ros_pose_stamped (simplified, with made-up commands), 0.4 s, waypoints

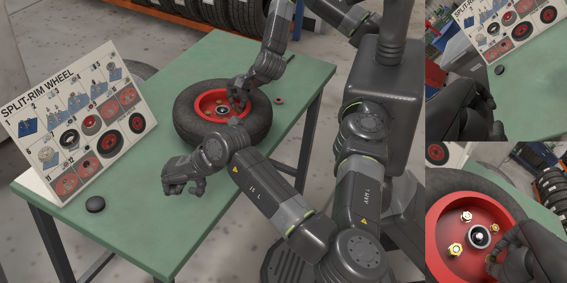R 412 -38 81, 0 1 -100, 91 -43 0, 2, tips 15 34 124, 16 59 125, 7 44 65, -10 41 58, -21 40 53. L 372 421 169, 1 0 -100, -100 0 -1, 9, tips 18 -30 106, 18 -65 108, 6 -43 74, -10 -40 66, -22 -39 59. Base. Camera 42 1039 940, 29 -69 -66, -92 -39 0
right_pose: {position: {x: 0.4119, y: -0.0377, z: 0.0809}, orientation: {x: -0.844, y: -0.536, z: -0.002, w: 0.002}}
right_gripper: {position: 0.0023}
right_thumb: {thumb_x: 0.0148, thumb_y: 0.0341, thumb_z: 0.1243}
right_index: {index_x: 0.0160, index_y: 0.0591, index_z: 0.1251}
right_middle: {middle_x: 0.0067, middle_y: 0.0438, middle_z: 0.0655}
right_ring: {ring_x: -0.0096, ring_y: 0.0407, ring_z: 0.0578}
right_little: {little_x: -0.0213, little_y: 0.0399, little_z: 0.0527}
left_pose: {position: {x: 0.3718, y: 0.4211, z: 0.1692}, orientation: {x: -0.707, y: 0.707, z: -0.002, w: 0.002}}
left_gripper: {position: 0.0094}
left_thumb: {thumb_x: 0.0176, thumb_y: -0.0295, thumb_z: 0.1062}
left_index: {index_x: 0.0179, index_y: -0.0646, index_z: 0.1077}
left_middle: {middle_x: 0.0064, middle_y: -0.0433, middle_z: 0.0740}
left_ring: {ring_x: -0.0098, ring_y: -0.0404, ring_z: 0.0662}
left_little: {little_x: -0.0215, little_y: -0.0388, little_z: 0.0594}
base: {forward: 0.0000, left: 0.0000, turn_left: 0.000}

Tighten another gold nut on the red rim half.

right_pose: {position: {x: 0.4119, y: -0.0378, z: 0.0801}, orientation: {x: -0.895, y: -0.447, z: -0.002, w: 0.002}}
right_gripper: {position: 0.0000}
right_thumb: {thumb_x: 0.0200, thumb_y: 0.0745, thumb_z: 0.1026}
right_index: {index_x: 0.0237, index_y: 0.0219, index_z: 0.1025}
right_middle: {middle_x: 0.0067, middle_y: 0.0448, middle_z: 0.0624}
right_ring: {ring_x: -0.0106, ring_y: 0.0419, ring_z: 0.0564}
right_little: {little_x: -0.0210, little_y: 0.0404, little_z: 0.0519}
left_pose: {position: {x: 0.3722, y: 0.4214, z: 0.1689}, orientation: {x: -0.707, y: 0.707, z: -0.002, w: 0.002}}
left_gripper: {position: 0.0096}
left_thumb: {thumb_x: 0.0175, thumb_y: -0.0299, thumb_z: 0.1063}
left_index: {index_x: 0.0179, index_y: -0.0637, index_z: 0.1077}
left_middle: {middle_x: 0.0064, middle_y: -0.0433, middle_z: 0.0742}
left_ring: {ring_x: -0.0099, ring_y: -0.0403, ring_z: 0.0656}
left_little: {little_x: -0.0215, little_y: -0.0390, little_z: 0.0587}
base: {forward: 0.0000, left: -0.0001, turn_left: 0.000}
